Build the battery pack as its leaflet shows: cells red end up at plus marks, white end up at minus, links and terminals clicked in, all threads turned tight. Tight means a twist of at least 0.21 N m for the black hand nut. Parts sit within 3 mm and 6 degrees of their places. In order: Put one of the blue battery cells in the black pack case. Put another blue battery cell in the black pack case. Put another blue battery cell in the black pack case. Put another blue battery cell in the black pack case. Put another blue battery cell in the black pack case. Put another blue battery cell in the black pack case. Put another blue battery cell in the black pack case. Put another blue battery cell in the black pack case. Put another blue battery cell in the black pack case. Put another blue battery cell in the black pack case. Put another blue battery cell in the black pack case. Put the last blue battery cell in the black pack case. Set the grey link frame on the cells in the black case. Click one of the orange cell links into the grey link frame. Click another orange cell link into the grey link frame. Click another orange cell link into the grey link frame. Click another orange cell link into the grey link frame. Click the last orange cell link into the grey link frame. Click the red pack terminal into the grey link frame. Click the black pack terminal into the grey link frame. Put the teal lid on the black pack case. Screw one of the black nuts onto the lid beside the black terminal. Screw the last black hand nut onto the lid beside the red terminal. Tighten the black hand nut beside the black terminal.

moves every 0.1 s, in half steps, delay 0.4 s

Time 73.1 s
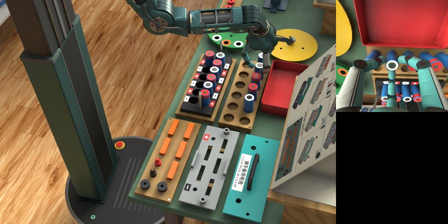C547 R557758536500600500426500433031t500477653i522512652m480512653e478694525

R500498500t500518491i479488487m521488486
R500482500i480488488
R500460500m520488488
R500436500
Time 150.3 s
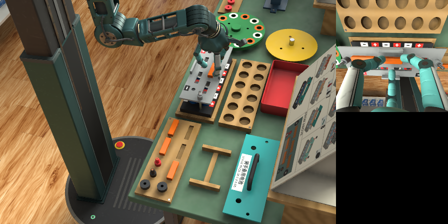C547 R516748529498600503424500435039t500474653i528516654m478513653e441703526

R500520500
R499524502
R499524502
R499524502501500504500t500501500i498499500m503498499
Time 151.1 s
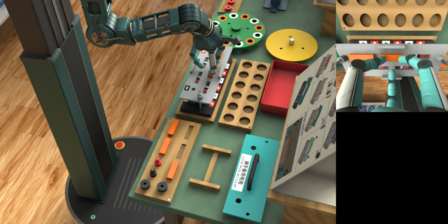C547 R514750530502600500424501435035t500475652i523513652m478513653e436703526

R489474472t500494502i506504503m492505503
R482478451i507504503m491505503
R476482431
R472482413
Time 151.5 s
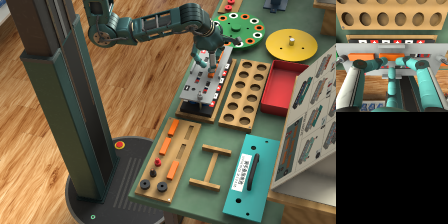C547 R514749530500600500424500435020t500480650i516509649m486508649e436703526

R469482404
R467486403
R465496403
R465506401
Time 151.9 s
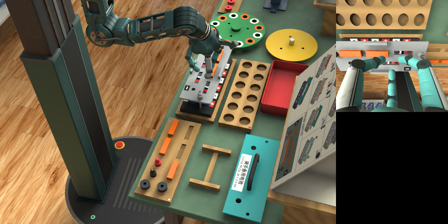C547 R510744519500600501424501435036t500474652i522513652m477513652e435703527

R467518403
R468530406
R470536408
R470536408
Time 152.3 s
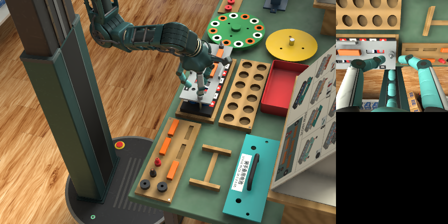C547 R502742498501600501424501435037t500473652i523513653m477513653e439703526

R468536408
R468536408
R468536408
R470536408
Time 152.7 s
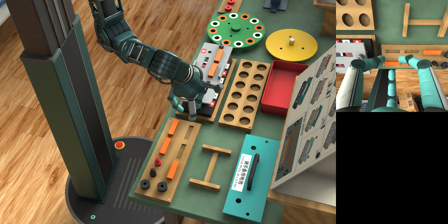C547 R495749477500600501424501435037t500473652i523513653m477513653e443703519

R470534415
R473530424
R480524445
R487518465
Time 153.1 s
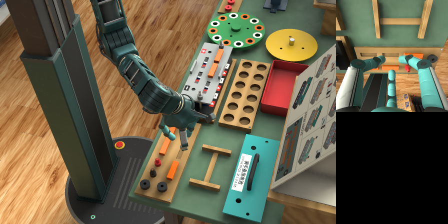C547 R488757457500600501424501435037t500473652i523513653m477513653e447701507

R494510484
hold
hold
R502512501
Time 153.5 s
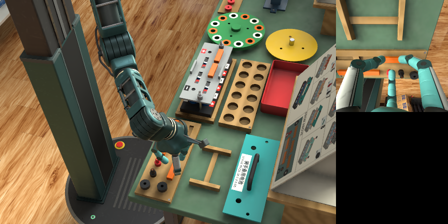C547 R483763443500600501424500435037t500473652i523513653m477513653e449696494

R500526500
R500530500
R500528500498502499500
R500516500
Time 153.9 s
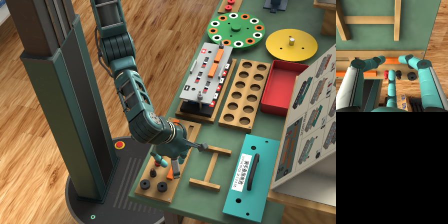C547 R483765442500600500424500435037t500473652i523513653m477513653e449695492

R499506502
Rt500503500i498499500m502499500
Rt500505500i496497500m504498500
hold
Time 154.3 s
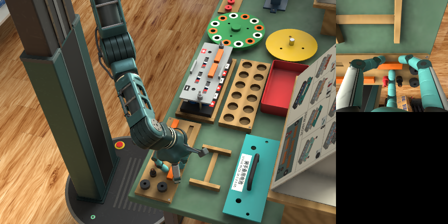C547 R483770441500600500423500436037t500473652i523513653m477513652e450695491

Rt500505500i495497500m504498500
Rt500505500i495497500m504498500
Rm504498500
Rt500501499i498499499m502499499
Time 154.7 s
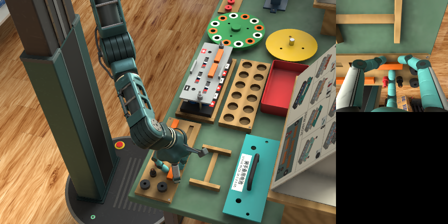C547 R483770441500600499423500436032t500477652i521512653m479512652e450695491

Rt500503498i495497497m507496497
Rt500507497i491495495m511494495
Rt500508497i490495495m512493495
R500498500m511494495
R499482502
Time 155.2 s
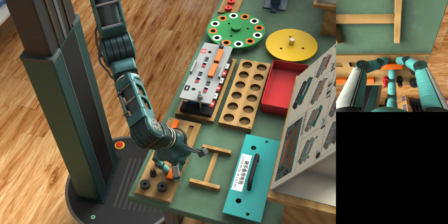C547 R483770441500600499423500436024t500481653i517510653m481511653e450695491

R503462505
R509454519
R516454538
R525456561
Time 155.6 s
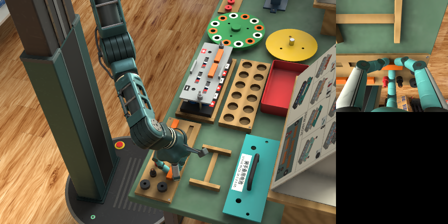C547 R483770441500600499423500436019t500484651i513508651m481511652e450695491

R534458578501500502500
R537458589
R539458590
R537458589502500501500
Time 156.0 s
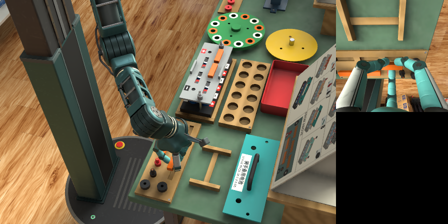C547 R484761446500600499423500436019t500484651i513508651m481511652e449697497

R537458589
R537458589504500501500
R537458589
R539464592
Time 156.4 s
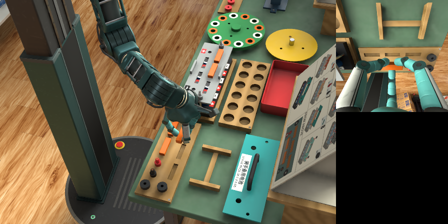C547 R492752464499600499423499436019t500484651i513508651m481511652e447701510

R540476594502498501500
R541490592
R537504585502500501500
R531526569
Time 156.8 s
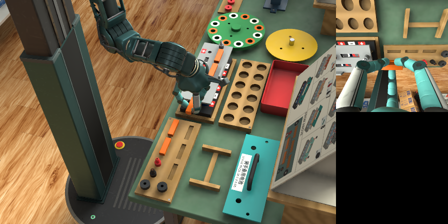C547 R500742483498600500423498436019t500484651i513508651m481511652e445703519

R523544550
R511550526
R504546507
R500528500
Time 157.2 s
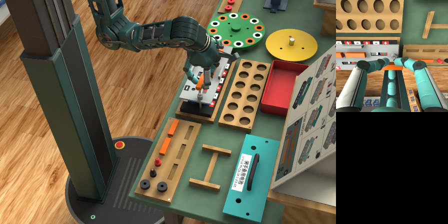C547 R509740503497600501424498435019t500484651i513508651m481511652e443703523

R499510498
hold
hold
R500502500502500501500
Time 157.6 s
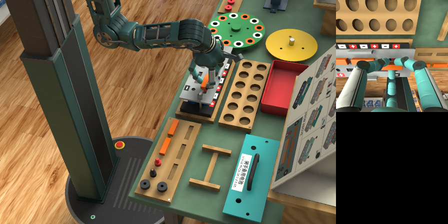C547 R512749510496600501424498435019t500484651i513508651m481511652e441703525

R501504498504498501500
R501504498504498501500
R501502498
R500504500
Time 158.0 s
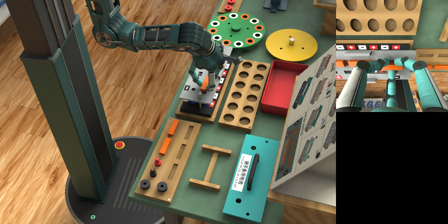C547 R512751510497600501424499435019t500484651i513508651m481511652e441703525

R500504500
R500506500
R500506500
R500506500t500504498
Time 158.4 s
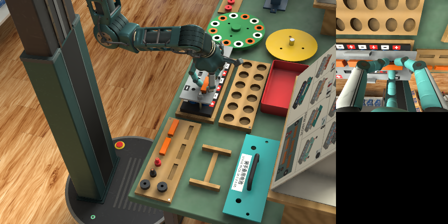C547 R512751510496600504424499435019t500484651i513508651m481511652e442703525

hold
hold
R500502500
Rt500501499i497499499m508495497
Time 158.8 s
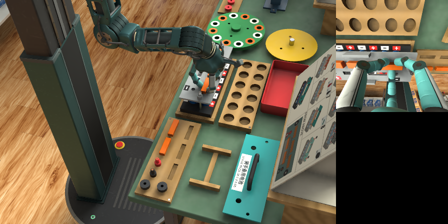C547 R512752510496600504424499435019t500484651i513508650m481511652e442703525

Rt500495501i504502501m502499499
Rt500491501i508505502m498501500
Rt500491502i509505502m497502500
Rt500492501i508505502
R500500500i507504502
R500494500t500496501i506504502
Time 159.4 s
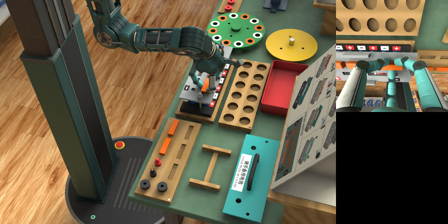C547 R512753510496600504424499435020t500483651i514508651m480511652e442703525

R498486499t500499500
R498480501t500502500i501501500
R495480505i498499500m501500500
R487484511497500497500i497498499
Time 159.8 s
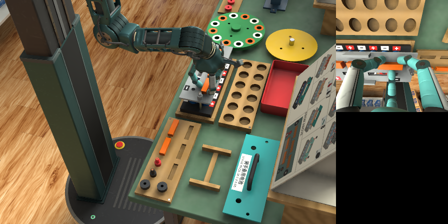C547 R512753510496600503424500435034t500474652i521512652m478513652e441703525

R479492515494502492500
R482502514
R489510509
R497516503
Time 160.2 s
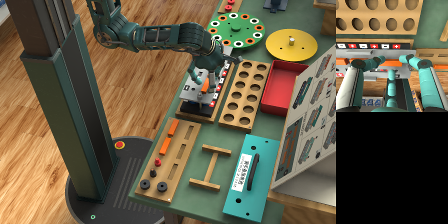C547 R511749510496600503424500435037t500474653i524514653m477513652e441703525

R502518501
R500520500
R500524500
R501524498
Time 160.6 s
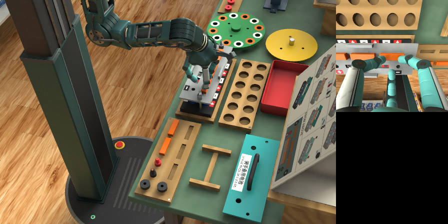C547 R508749513500600501424500436034t500474653i522513652m478513652e435703528

R501522498i501501501m501499499
R501512498t500503500i497498500m505497498
R501502498t500506498i493496498m510495496
R501486498t500508497i491495497m510494496
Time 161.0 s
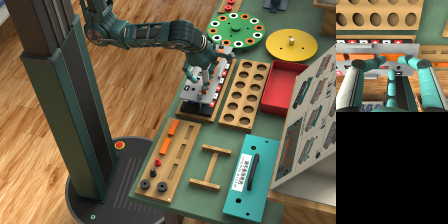C547 R508750513502600501424502435033t500475652i522512651m478513652e435703528

R497470495
R486462484t500501500i498499500m501500500
R473464470t500494502i505503502m493504503
R462480452t500491503i509505504m489506504
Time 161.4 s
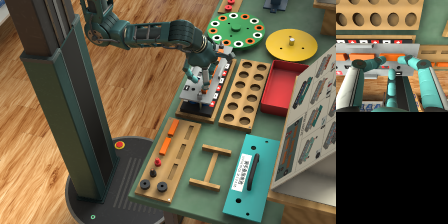C547 R508750513501600501424501435028t500477652i520511651m482510651e435703528

R453498439i509505503m490506503
R449520436
R447538435
R450556440
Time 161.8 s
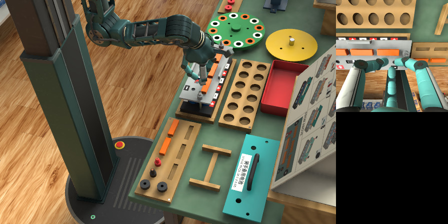C547 R505743509500600501424501436018t500481650i515508649m487508649e435703528

R455566446498500501500
R460564451
R466558457
R478546469
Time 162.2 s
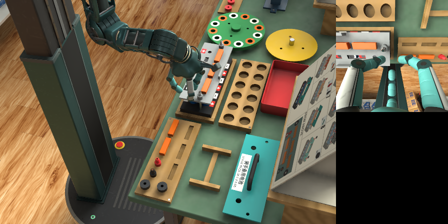C547 R494746496501600501424501436036t500474652i523513652m477513652e435703529

R486532482
R494516492
hold
hold
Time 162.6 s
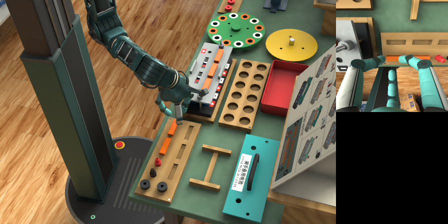C547 R485760485500600501423501436037t500474652i523513652m477513652e436703529

hold
R500512500
R500524500
R500528500
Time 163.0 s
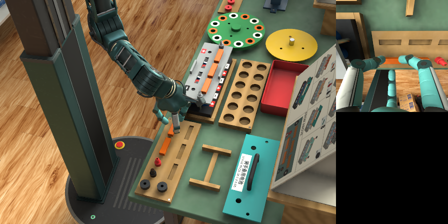C547 R484764483500600500423500436037t500474652i523513652m477513652e437703528

R500526500
R500516500
R500506500
hold
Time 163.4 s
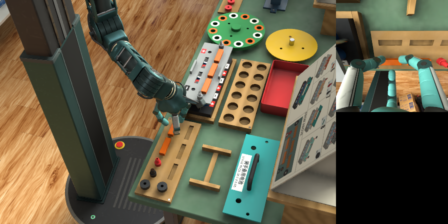C547 R483767483500600500424500436037t500474652i523513652m477513652e437703528

Rt500502500i498499500m502499500
Rt500504500i496498500m506496500
Rt500504500m508495500
Rt500504500i496498500m504498500
Rt500504500i496498500
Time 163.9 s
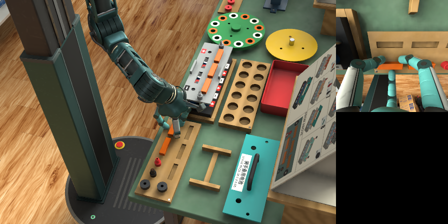C547 R483770483500600500424500436037t500474652i523513652m477513652e437703528

Rt500499500i496498500m499501500
Rt500499500i496497500
Rt500502499i498499499m504498499
Rt500507498i494496497m508495497
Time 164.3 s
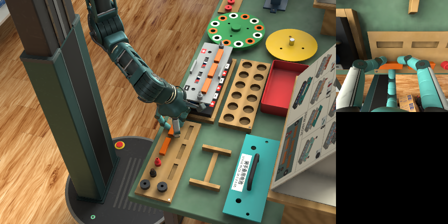C547 R483770483500600500423500436028t500478652i520512652m482511653e437703528

Rt500510496i490494494m512493494
R500498500m512493495
R500482500
R501462502i494496497
R508442515m512493494
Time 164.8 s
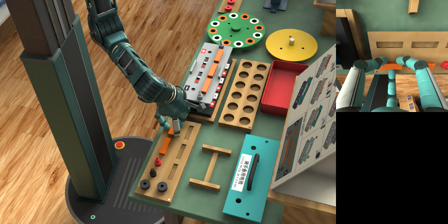C547 R483770483500600500423500436025t500479652i517510652m481511652e437703528

R515428527
R519424536
R521430543
R523450546501500502500
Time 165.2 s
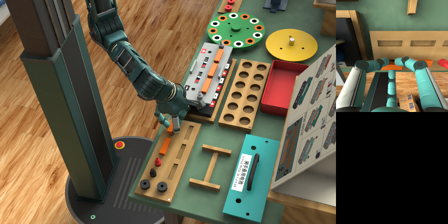C547 R484766483500600500423500436020t500483650i514508650m481511653e437703528

R525472551
R532488563
R539496577502500501500
R544498587
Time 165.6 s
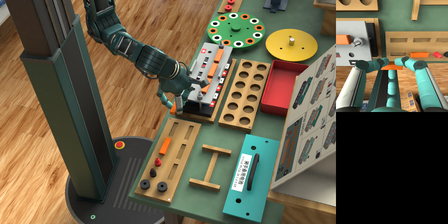C547 R488749492500600500424500436020t500483650i514508650m481511653e434703531

R545498591
R545496591502500501500
R546496590
R548498588504500499500
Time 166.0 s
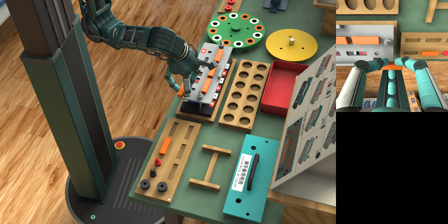C547 R494747504498600500424499436020t500483650i514508650m481511653e431703532

R545498585
R534502570
R526506549
R513518527502500501500
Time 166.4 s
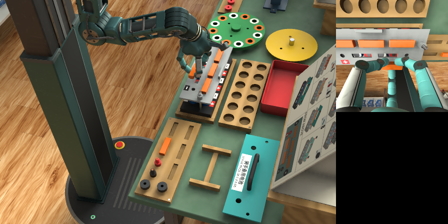C547 R504746524497600500424498436020t500483650i514508650m481511653e430703528

R506526510
R502520501
hold
hold
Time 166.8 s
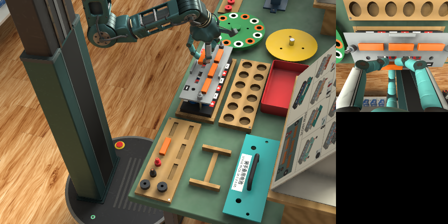C547 R511747539497600502424499435020t500483650i514508650m481511653e435703526

hold
R500502500502498501500
R501504498506498500500
hold
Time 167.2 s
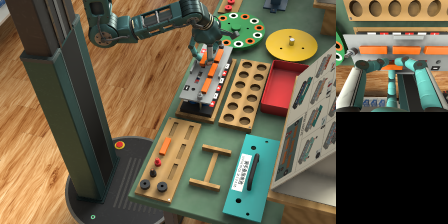C547 R512750540497600502424499435020t500483650i514508650m481511653e436703526

R501504498502500501500
R500504500
R500504500
R500506500
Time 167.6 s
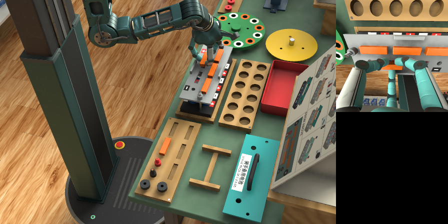C547 R512751540497600505424501435020t500483650i514508650m481511653e436703526

R500506500
R500506500
hold
hold
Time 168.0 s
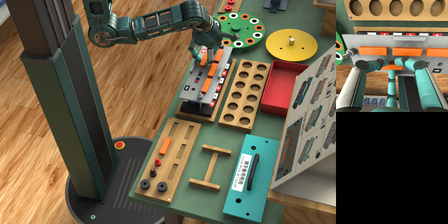C547 R512752540496600505424501435020t500483650i514508650m481511653e436703526

R500500500
hold
hold
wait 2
Rt500502499i496498498m509495496
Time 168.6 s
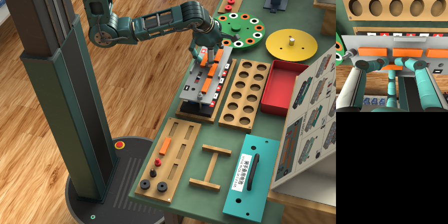C547 R513752540496600505424501435020t500483650i514508650m481511652e436703526

Rt500497501i502501501m503498499
Rt500493502i507504502m498501500
Rt500492502i508504502m497502500
Rt500492502i508504502m496502500
Rt500496501
Rt500499500m496502501
Ri504502501m496503501
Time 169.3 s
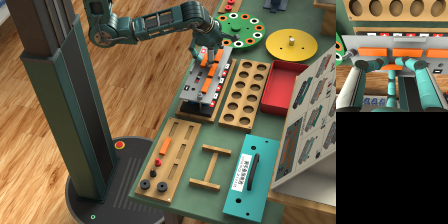C547 R513752540496600505424501435023t500481651i516509651m481511652e436703526

R501496498m495503501
R498492499t500501500
R498486501i504502501
R495482503i501501501m497502502
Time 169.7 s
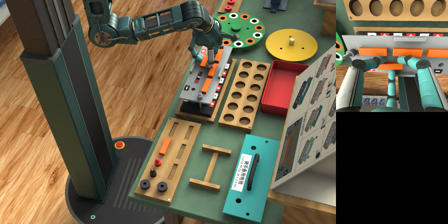C547 R513752540496600505424501435032t500474653i521512652m480511652e436703526

R487484509495500496500i499499500m499500501
R479492515490502493500m502499500
R481500515491502493500i498499499
R489508509
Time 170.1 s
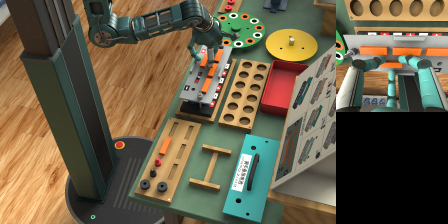C547 R512750540496600505424501435037t500475653i524514653m477514652e436703526

R496514505
R500516500
R498518499t500499500
R498524499
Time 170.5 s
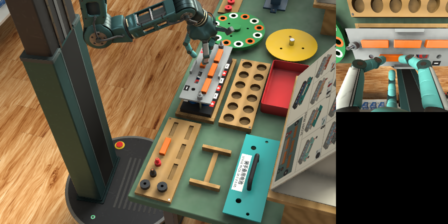C547 R509749543500600500424500435036t500475653i523513653m477513653e430703525

R498526499t500498501
Ri502501502
R500514500t500501500i497499500m505497498
R499504498t500504499i495497499m508495497
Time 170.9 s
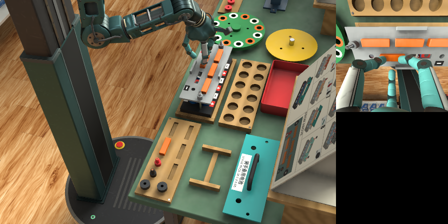C547 R509750543501600500424501435034t500476652i522513651m477513653e430703525

R497494495t500503499i496498499m506497497
R496484491t500500501i499500500m499500500
R489482474t500496502i504502502m494503502
R480488453t500495501m493504502
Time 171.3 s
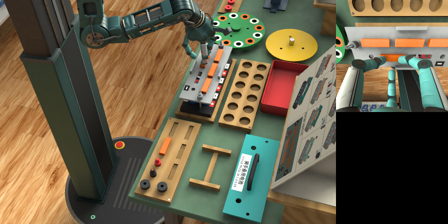C547 R508750543502600500424501435034t500476652i522513651m478513652e430703525

R471494432
R465498416m498501501
R464502407
R462506404
